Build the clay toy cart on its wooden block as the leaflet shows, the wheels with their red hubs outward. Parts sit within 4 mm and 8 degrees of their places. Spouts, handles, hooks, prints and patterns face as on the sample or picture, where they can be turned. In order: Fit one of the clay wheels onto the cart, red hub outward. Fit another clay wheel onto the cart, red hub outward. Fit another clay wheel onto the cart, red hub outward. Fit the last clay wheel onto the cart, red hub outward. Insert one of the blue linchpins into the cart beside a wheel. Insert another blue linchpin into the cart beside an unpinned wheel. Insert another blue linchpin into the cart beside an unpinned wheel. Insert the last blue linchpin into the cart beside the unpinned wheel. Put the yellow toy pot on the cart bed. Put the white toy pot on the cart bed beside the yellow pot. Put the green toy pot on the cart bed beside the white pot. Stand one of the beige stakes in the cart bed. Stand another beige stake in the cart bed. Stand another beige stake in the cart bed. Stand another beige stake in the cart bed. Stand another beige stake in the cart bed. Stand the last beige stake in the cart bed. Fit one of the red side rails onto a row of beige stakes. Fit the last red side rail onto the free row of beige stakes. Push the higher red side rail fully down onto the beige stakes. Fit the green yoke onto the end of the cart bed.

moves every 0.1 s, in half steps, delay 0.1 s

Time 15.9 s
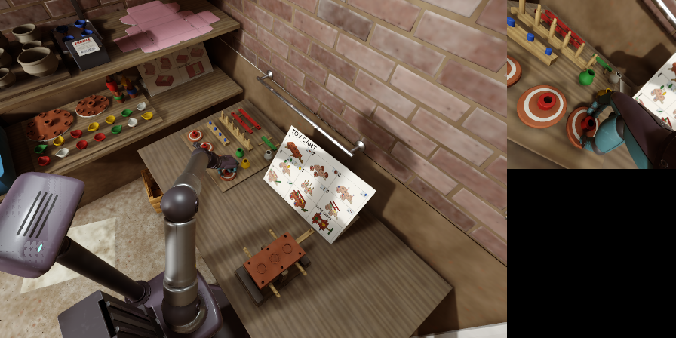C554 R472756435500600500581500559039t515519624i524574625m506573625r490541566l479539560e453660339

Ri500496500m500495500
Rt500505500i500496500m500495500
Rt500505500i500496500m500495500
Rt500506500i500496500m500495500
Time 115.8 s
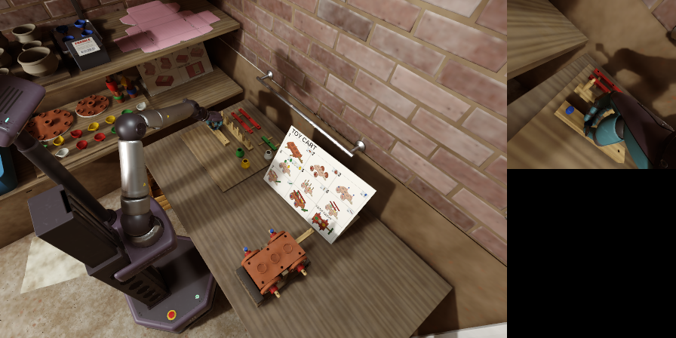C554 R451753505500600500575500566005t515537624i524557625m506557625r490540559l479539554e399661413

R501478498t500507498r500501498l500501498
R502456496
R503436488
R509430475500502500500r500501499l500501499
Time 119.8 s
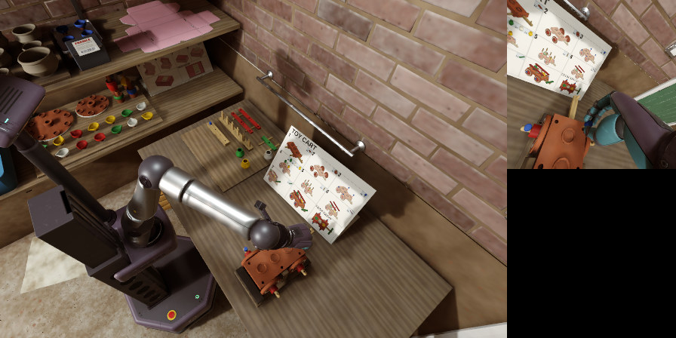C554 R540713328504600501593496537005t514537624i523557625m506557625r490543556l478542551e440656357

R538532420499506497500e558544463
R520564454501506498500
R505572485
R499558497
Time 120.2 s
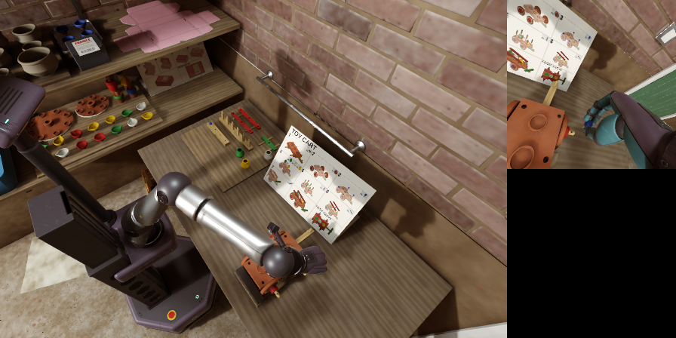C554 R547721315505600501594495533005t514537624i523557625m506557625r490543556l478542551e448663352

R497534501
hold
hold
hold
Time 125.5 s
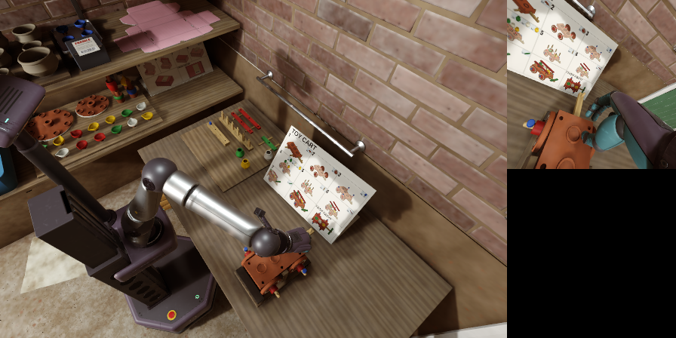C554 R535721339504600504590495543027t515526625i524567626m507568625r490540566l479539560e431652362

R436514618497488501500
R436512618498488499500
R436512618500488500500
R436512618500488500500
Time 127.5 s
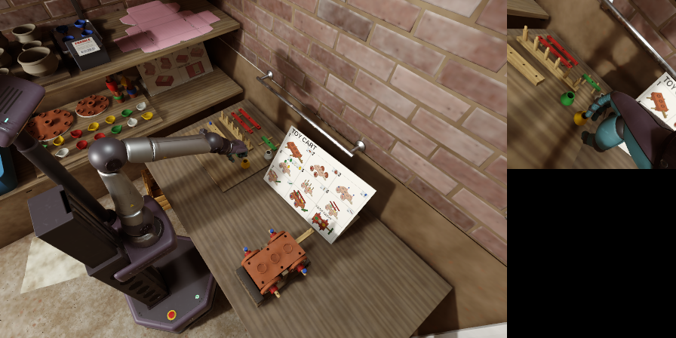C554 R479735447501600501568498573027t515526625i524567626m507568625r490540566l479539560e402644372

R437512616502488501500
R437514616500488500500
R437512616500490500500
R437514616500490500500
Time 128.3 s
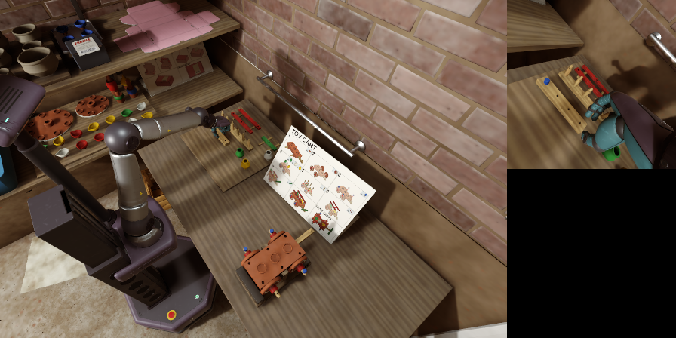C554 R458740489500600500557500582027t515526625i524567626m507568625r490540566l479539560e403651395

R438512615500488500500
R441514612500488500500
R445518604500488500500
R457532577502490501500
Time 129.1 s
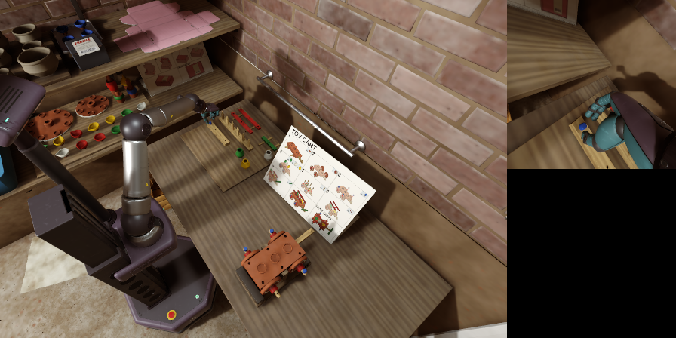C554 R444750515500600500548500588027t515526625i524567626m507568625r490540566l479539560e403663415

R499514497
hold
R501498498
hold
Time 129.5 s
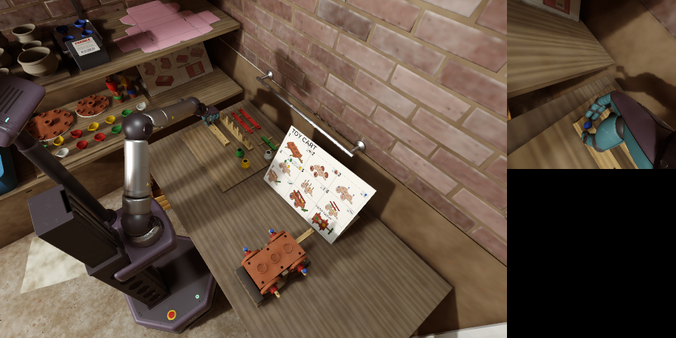C554 R444753515500600500548500588027t515526625i524567626m507568625r490540566l479539560e403663415

hold
hold
R502498496
R502498495
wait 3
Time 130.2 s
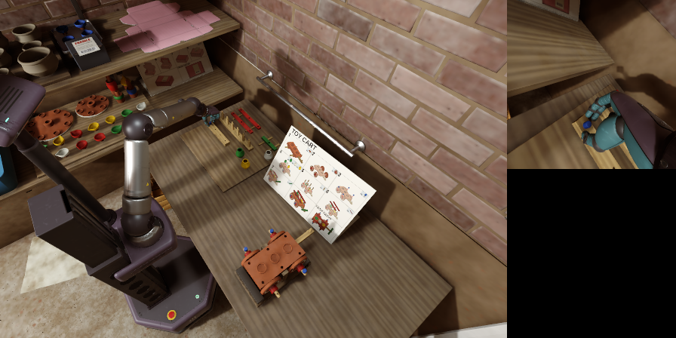C554 R444753515500600500548500588027t515526625i524567626m507568625r490540566l479539560e403663415

R497498497
hold
R497496497
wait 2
R499498497
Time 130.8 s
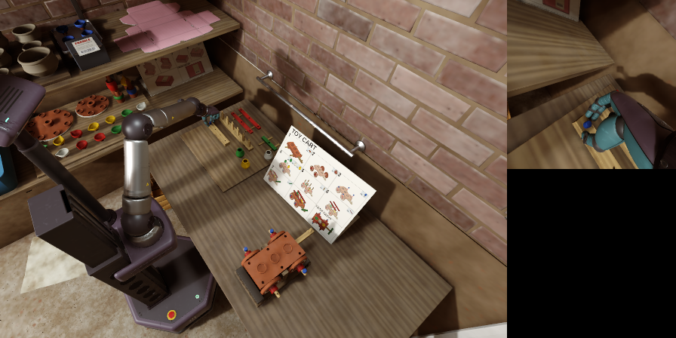C554 R444753515500600500548500588027t515526625i524567626m507568625r490540566l479539560e403663415

hold
Rt500506500i500495500m500496500
hold
Ri500494500m500496500
Rt500505500i500494500m500496500
R499498497t500505500i500494500m500496500
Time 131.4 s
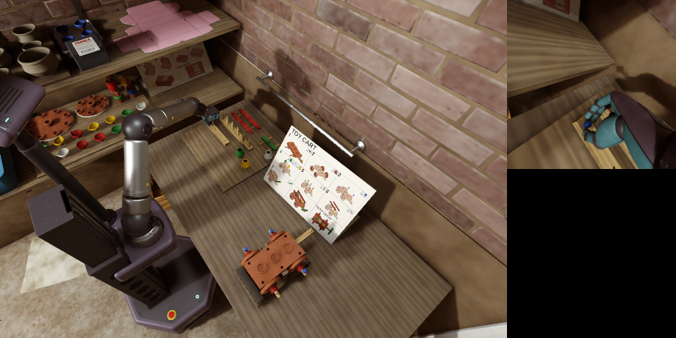C554 R444753515500600500548500588015t515532625i524561626m507563625r490540566l479539560e403663415

Rt500505500i500494500m500496501
Rt500505500i500494500m500496501
Rt500500499i500499499m500495500
Rm500494499
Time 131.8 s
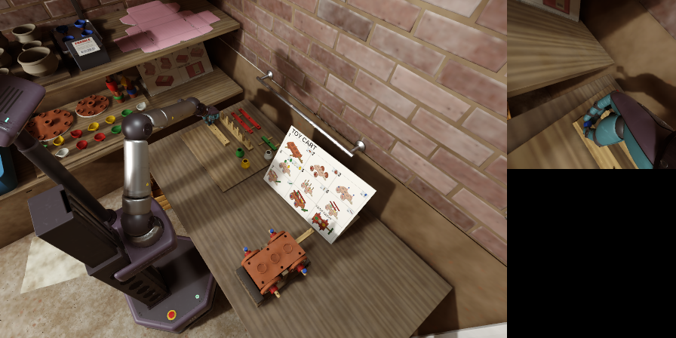C554 R444753515500600500548500588007t514535625i524556626m507558626r490540566l479539560e403663415

Rt501504499i499496499m500498499
Rt501510498i499494499m500499499r500500499l500500499
Rt501513497i499493499m499498499r500500497l501500497
Rm499497498
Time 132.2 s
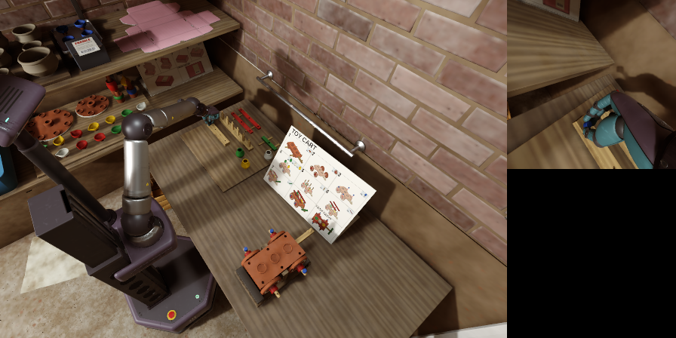C554 R444753515500600500548500588006t514535625i524556626m507557626r490540565l479539559e403663415

Rm499496498r500500497
Ri498494498m500495498r500500497l501500497
hold
Ri498493497r500500497
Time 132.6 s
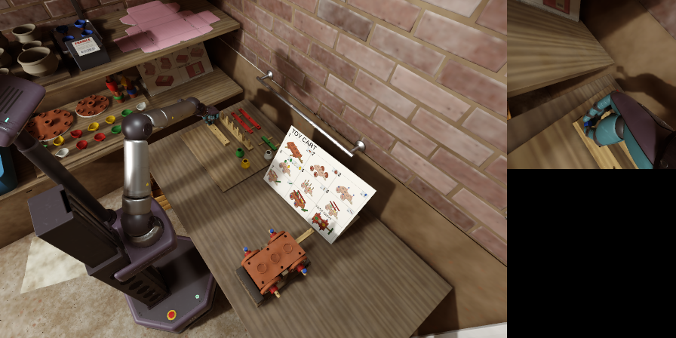C554 R444753515500600500548500588004t514537624i524555626m506557625r490540561l479539556e403663415

Rr500501497l500500498
R499496497t502511497
R499478497r500501497l500501498
R500456496m500495498
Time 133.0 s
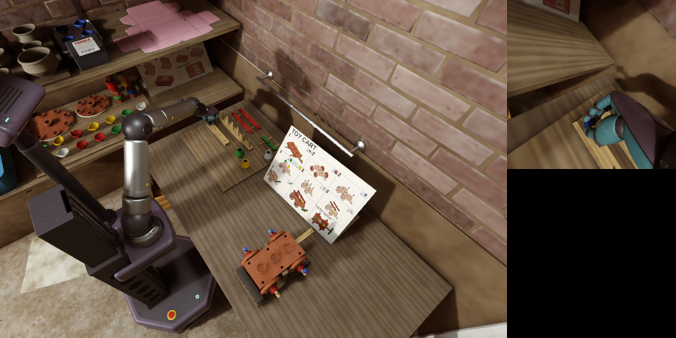C554 R444752515500600500548500588004t514537625i525555626m506557626r490541558l479539553e403663414

R505434489500502500500r500501498
R512428473500506500500l500501499
R531440441500508500500t502512496r500501499
R546460407500510500500m500495497r499501499l500501499e495458438
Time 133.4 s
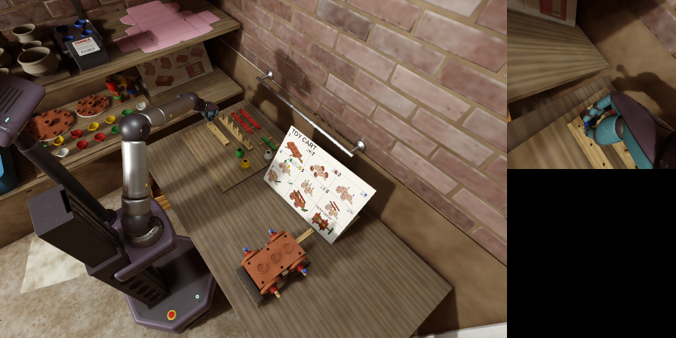C554 R445742512500600500550500587004t514537625i525555626m506557626r490542557l479540552e402658409

R559476384500512500500r499502499l500501499e497458429
R562480376500512500500i498492497m500494497
R562482376501512498500l500501500
R562480376501512498500
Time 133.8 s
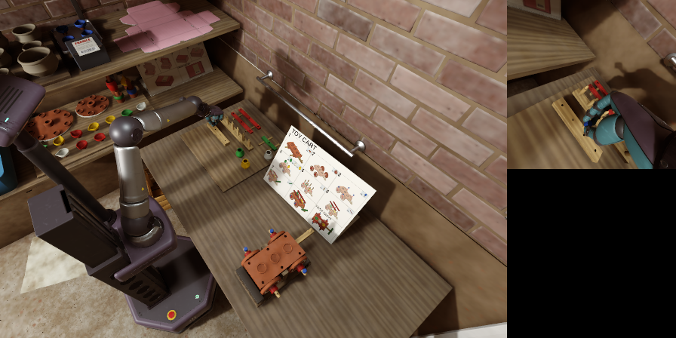C554 R456737490500600501556499583004t514537624i525555626m507557625r490543556l478542551e402651395

R559480377500512500500
R562482376498512499500
R562482376498510499500
R562482376500510500500
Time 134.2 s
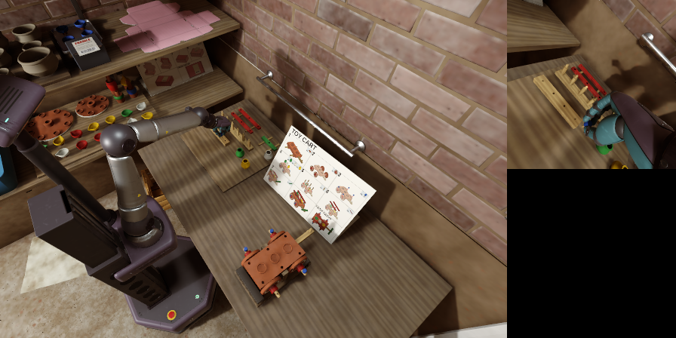C554 R466735472501600501562499579004t514537624i525555626m507557625r490543556l478542551e402646382

R562480376500512500500
R562480376500512500500
R562480376501512498500
R559482377501512498500
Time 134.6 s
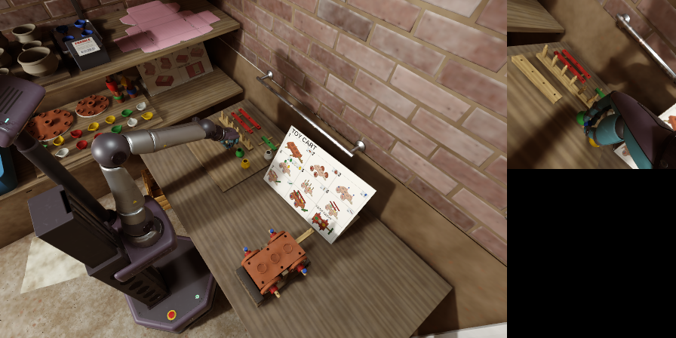C554 R478731447501600501567498574004t514537624i525555626m507557625r490543556l478542551e400644371

R557482377500512500500
R556482374498512499500t503512496
R556480374498510499500
R555480373500510500500
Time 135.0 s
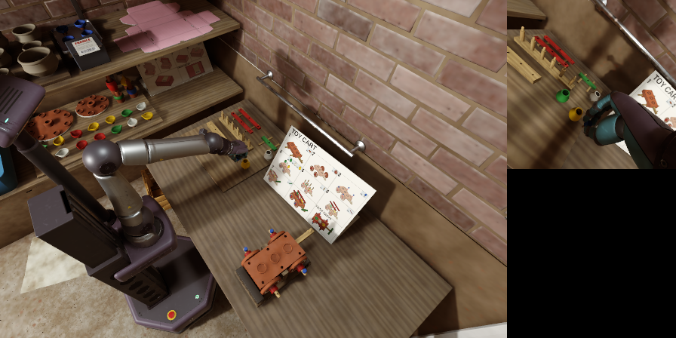C554 R487729429502600501572498569004t514537624i525555626m507557625r490543556l478542551e398643365

R553482372500512500500
R551482372501512498500
R546480372501512498500
R545480371501512498500
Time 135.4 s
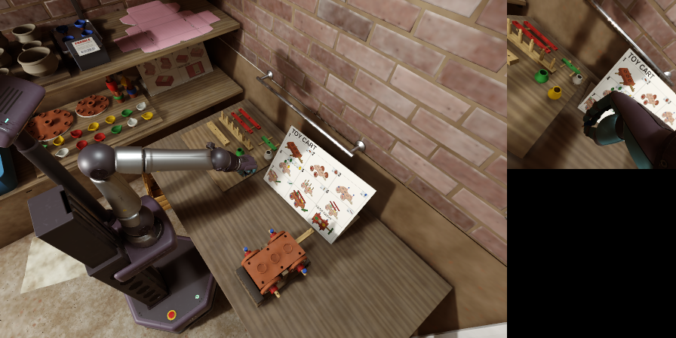C554 R496725406502600501577497564004t514537624i525555626m507557625r490543556l478542551e397643363

R543480370500512500500
R541482369498512499500
R539482369498512499500
R537482368500512500500
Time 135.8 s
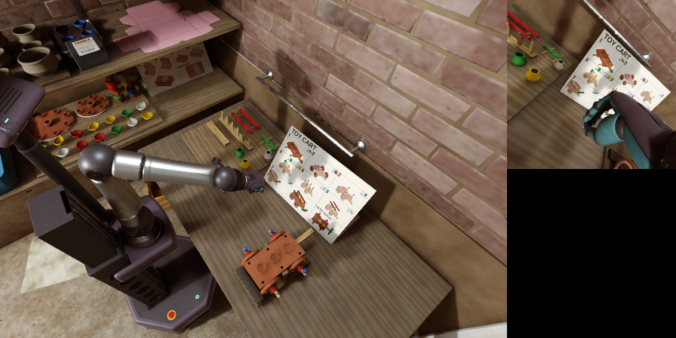C554 R504722383503600501581497559004t514537624i525555626m507557625r490543556l478542551e399643363

R535482367500512500500
R533482368500512500500
R531480367501510498500
R529480366501510498500
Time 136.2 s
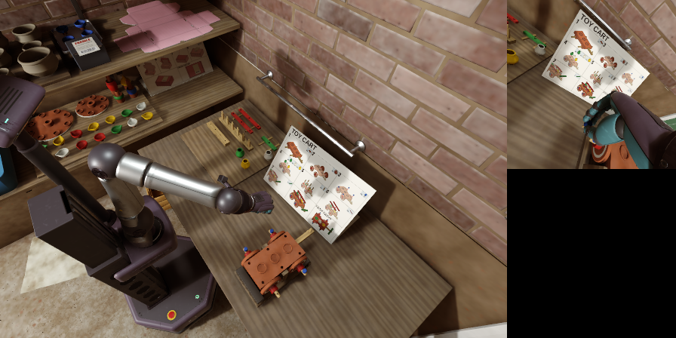C554 R510719360503600501585497553004t514537624i525555626m507557625r490543556l478542551e406644364

R527482365501512498500e565512503
R525482366498512499500
R525482366498512499500
R525480366500512500500
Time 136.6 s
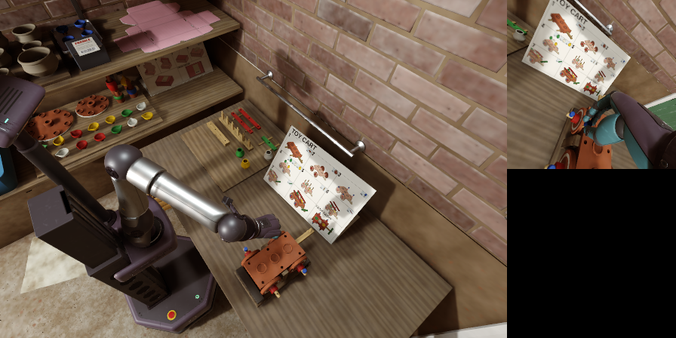C554 R515716337504600501588496547004t514537624i525555626m507557625r490543556l478542551e418647364

R525482366501512498500
R525482366501512498500
R525486366501512498500
R521496374500512500500
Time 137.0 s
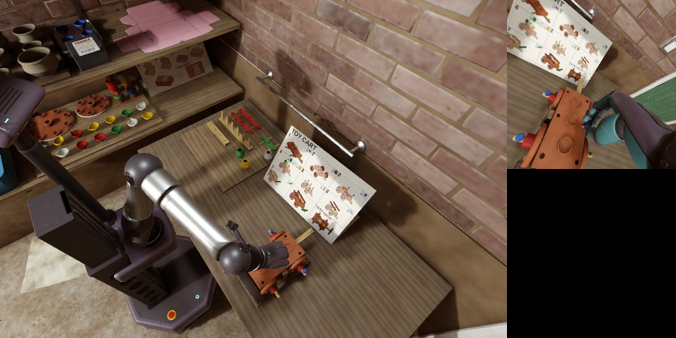C554 R520713313504600501591496540004t514537624i525555626m507557625r490543556l478542551e432652357

R516532406500512500500
R508564447500510500500e538524480
R503574479499508497500e524516495
R499562493
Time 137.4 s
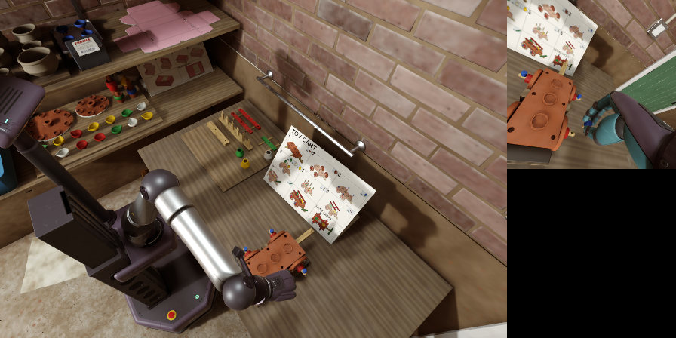C554 R523719298504600501594496534004t514537624i525555626m507557625r490543556l478542551e440657351

R498536499
R497516501500500500500
hold
hold
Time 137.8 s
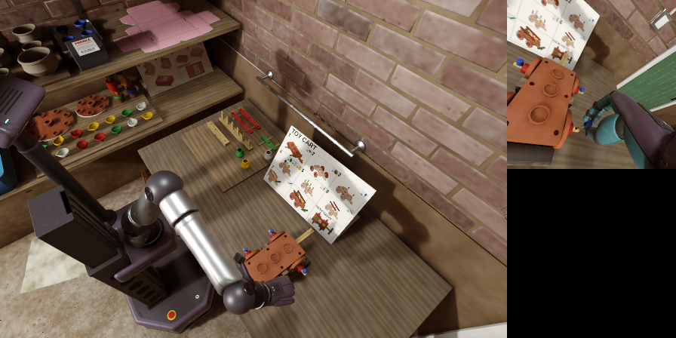C554 R523725297505600501594495533004t514537624i525555626m507557625r490543556l478542551e441658351

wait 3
R497498503
R496500505
hold
hold
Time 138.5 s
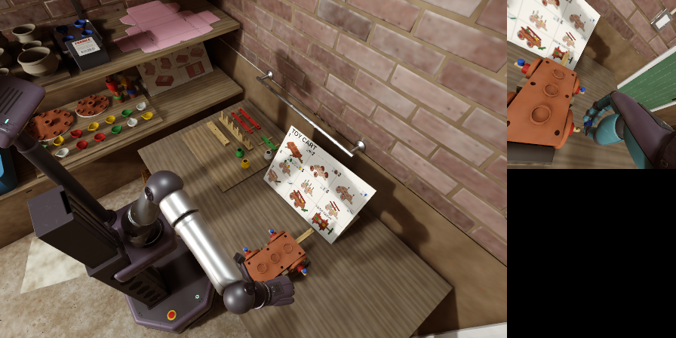C554 R522726298505600501594495533004t514537624i525555626m507557625r490543556l478542551e440657351

Rt504513496
hold
hold
R498510499499500502500
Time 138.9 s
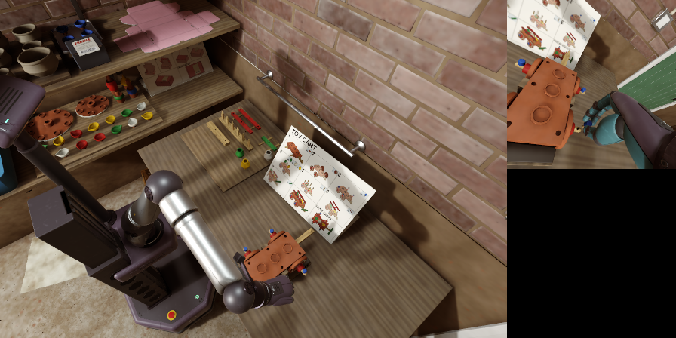C554 R522726298505600501594495533004t515537624i525555626m507557625r490543556l478542551e440657351

R498520499497500503500
R500528500
R499526502497500503500
R499522502
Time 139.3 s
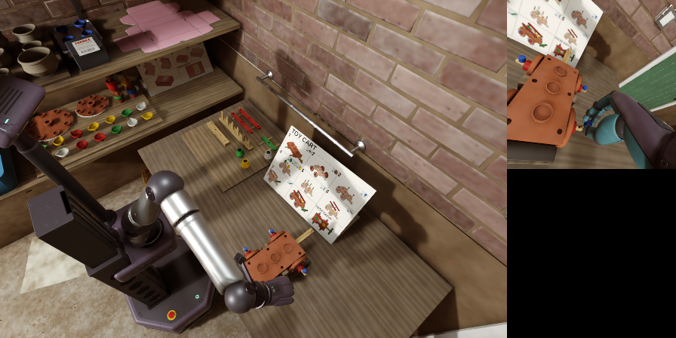C554 R523730298503600499594497533004t515537624i525555626m507557625r490543556l478542551e441658351

R497518501
R497512501
hold
R498500499
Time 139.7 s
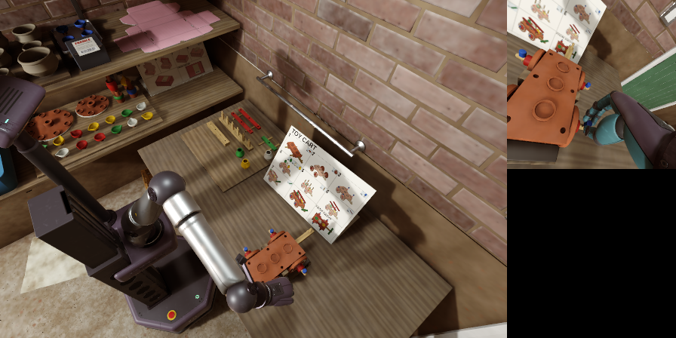C554 R523733298502600499594498533004t515537624i525555626m507557625r490543556l478542551e442659351

hold
hold
R497504501
R497510501
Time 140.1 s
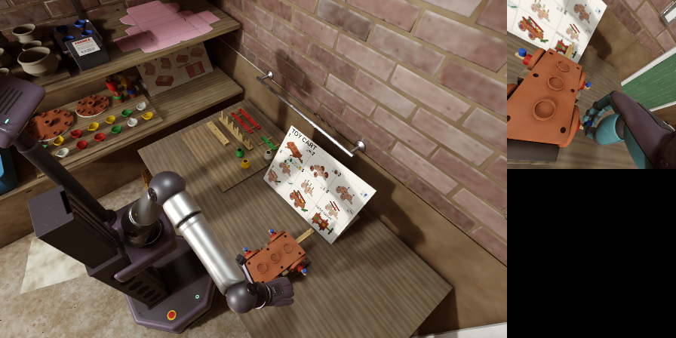C554 R523733298502600499594498533004t515537624i525555626m507557625r490543556l478542551e442659351

R497516501
R498516499
hold
R497504501
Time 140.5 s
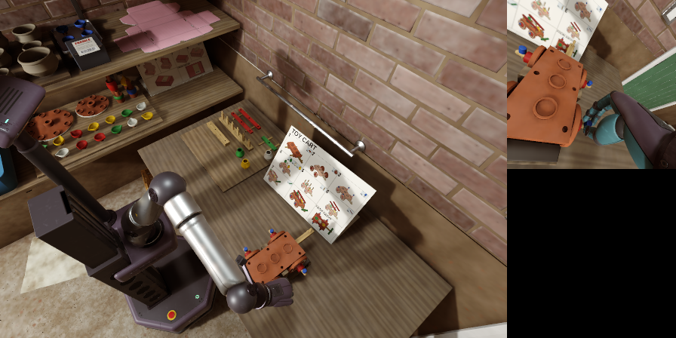C554 R523736298502600499594498533004t515537625i525555626m507557625r490543556l478542551e443659351

R497500501
R497500501
Rt502513496i497491497
hold
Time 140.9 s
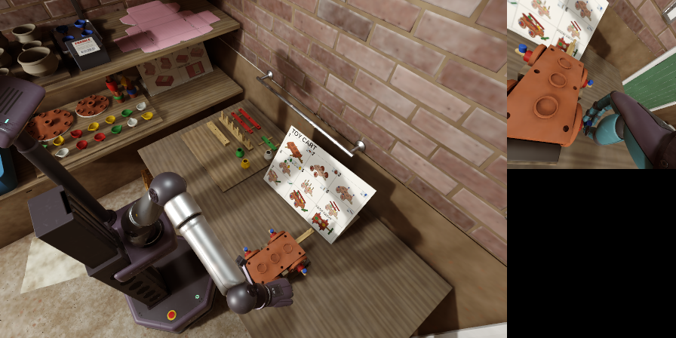C554 R523736298503600499594498533004t515537625i525555626m507557625r490543556l478542551e443659351

hold
hold
hold
Rt501506498i499496499m500497499
Rt501500500i500499500m500499500
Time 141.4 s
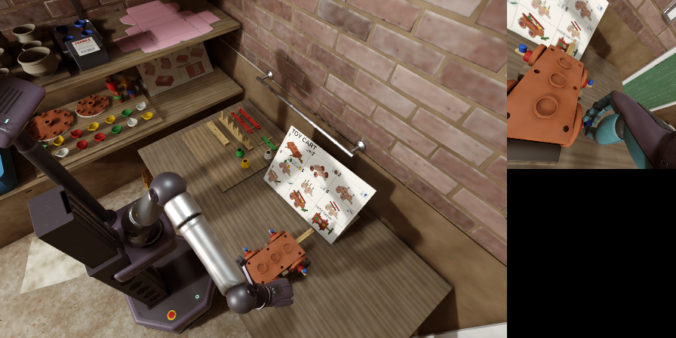C554 R523736298502600499594498533004t515537625i525555626m507557625r490543556l478542551e443659351

Rt500498500i500502500m500502500
Rt500496500i500505500m500504500
Rt500490500i500509499m500511500r500499502l500499501
Rt500480499i499521498m500522499r501496504l500500503
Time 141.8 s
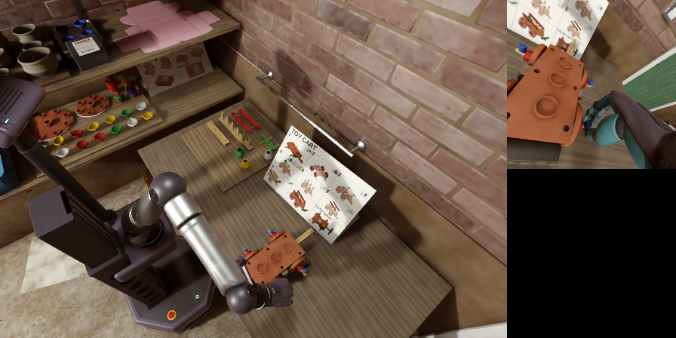C554 R522736298502600499594498533011t515534625i525559626m507560626r490543556l478542551e443659351

Rt500484500i499517499m500515500r500499505l500499503
Rt500491500r500499503l501498506
Rt500498500r500501505
Rm499499500l501500503
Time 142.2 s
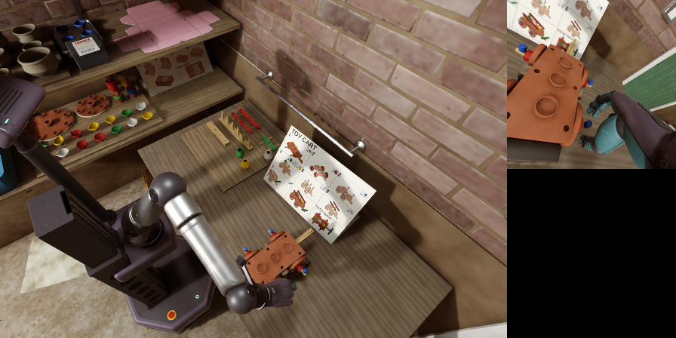C554 R523736298502600499594498533045t515517625i524577625m507577626r490541561l478540556e443659351

Rl500500502
Rr500500502
R497486501
R497466501r500499501l501500501
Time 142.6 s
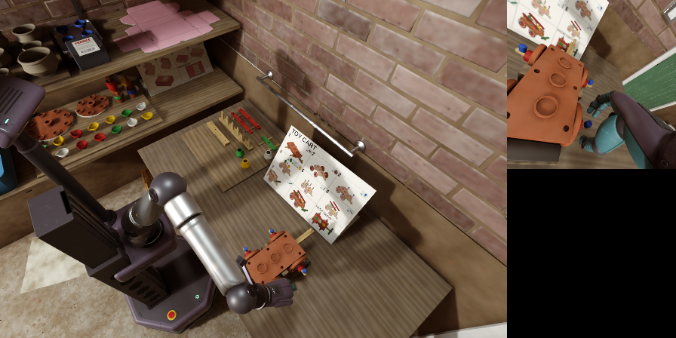C554 R523736298502600499594498533044t515517624i524577625m506576625r490541565l478540559e443659351

R497440501r500499501
R497418503
R490418526500498500500
R478440565e453468542
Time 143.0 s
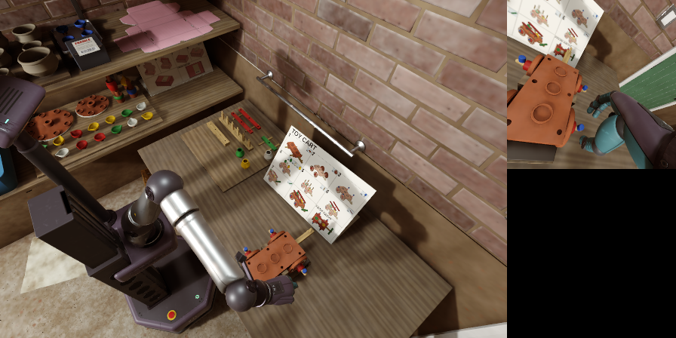C554 R522722300502600499594498533044t515517624i524577625m506576625r490540566l479540559e439657352

R467472603500496500500
R462498625l500499500
R459510631500496500500
R458516633
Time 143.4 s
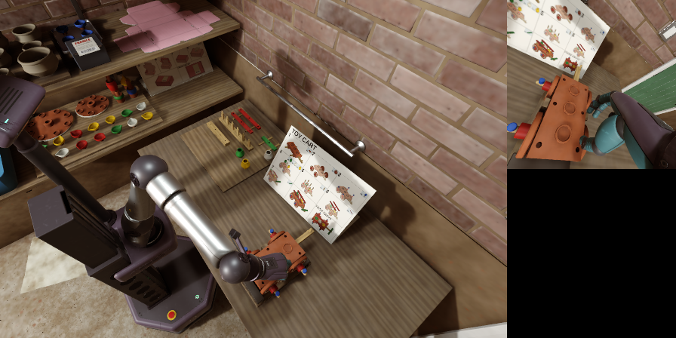C554 R517721318503600499594498535044t515517624i524577625m506576625r490540566l479539559e426649362

R459518631501496503500
R459518631
R459518631
R458516633500498500500
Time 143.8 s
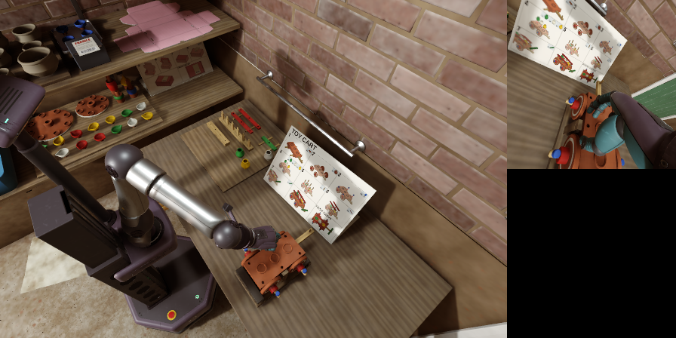C554 R509725344502600499593499536044t515517624i524577625m506576625r490540566l479539559e409645365

R457516630500496500500
R459516631
R460518629502496501500
R461518631
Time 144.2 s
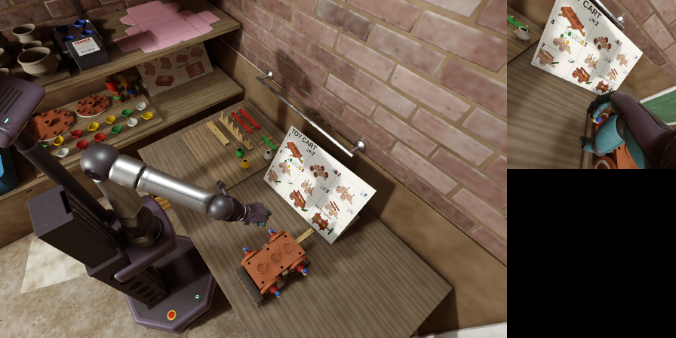C554 R503728365502600499592499538044t515517624i524577625m506576625r490540566l479539559e397643362

R459518631
R459516631500498500500
R459516631500496500500
R461516631
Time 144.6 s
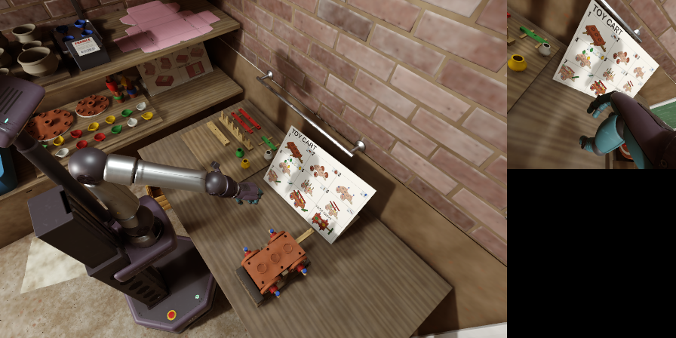C554 R496731388501600499592499540044t515517624i524577625m506576625r490540566l479539559e392643359

R461518631502498501500
R461518631502498501500
R470518631502498501500
R480516633502498501500
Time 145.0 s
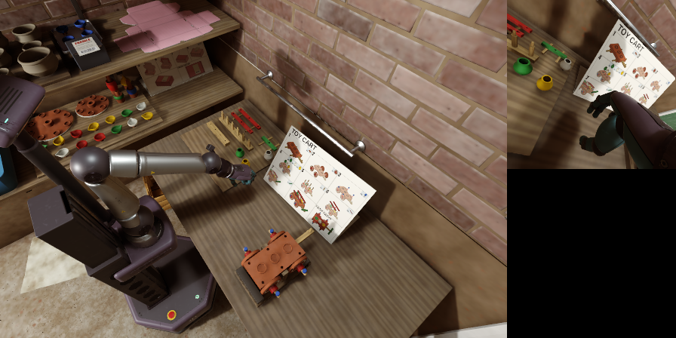C554 R489734411501600499591499541044t515517624i524577625m506576625r490540566l479539559e395643361

R495516634502498501500
R509514636502498501500
R521516625502498501500e549516587
R523524611502498501500
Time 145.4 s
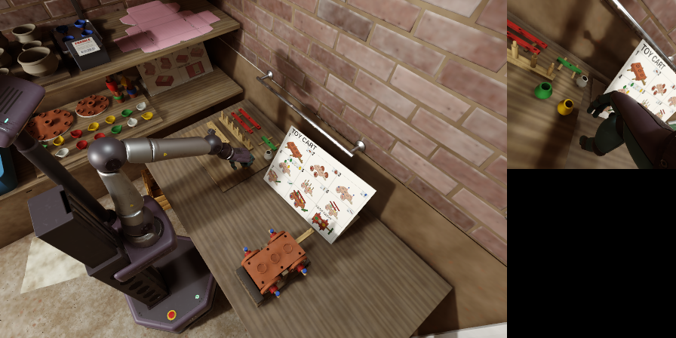C554 R491737438500600499590500543044t515517624i524577625m506576625r490540566l479539559e403645374

R520534579502498501500
R510542542
R503536512
R500522500
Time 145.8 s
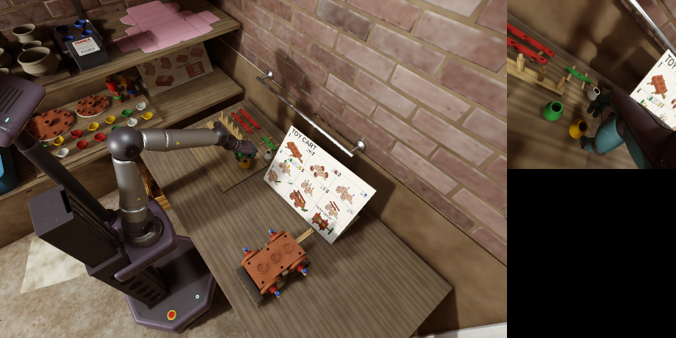C554 R493744446500600500590500543044t515517624i524577625m506576625r490540566l479539559e409648384

R499508497
hold
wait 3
R500498496
R501498494
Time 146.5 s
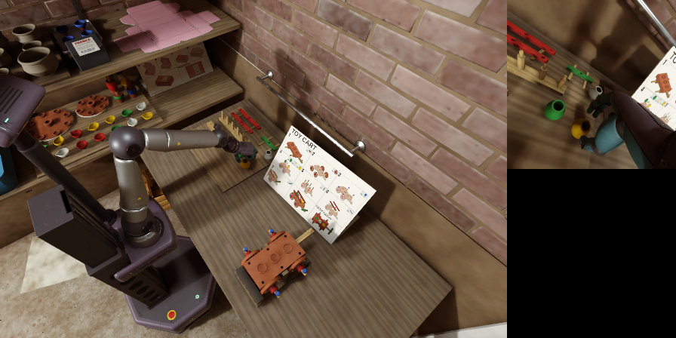C554 R493745446500600500590500543044t515517624i524577625m506576625r490540566l479539559e409648384

hold
hold
hold
R501512498
R501524498500498500500
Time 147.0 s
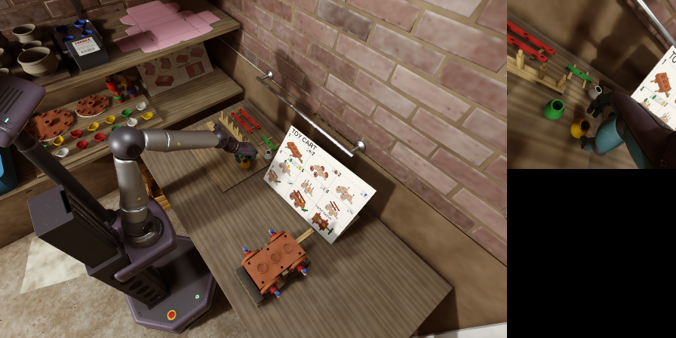C554 R493745445500600500590500543044t515517624i524577625m506576625r490540566l479539559e409648384

R499532497
R499528497
R499518497
hold
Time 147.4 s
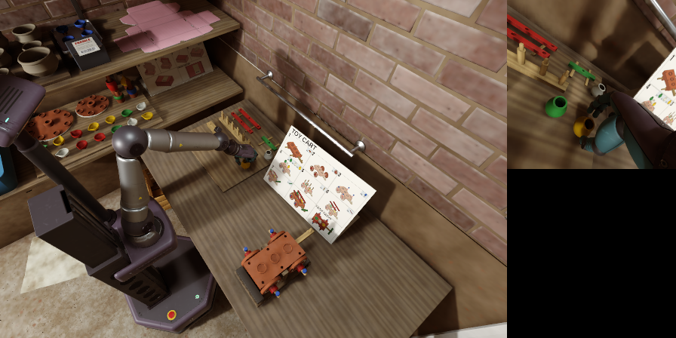C554 R493750445500600500590500544044t515517624i524577625m506576625r490540566l479539559e411649386

hold
R499498497
hold
Rt500505500i500495500m500495500
hold
Rt500505500m500495500
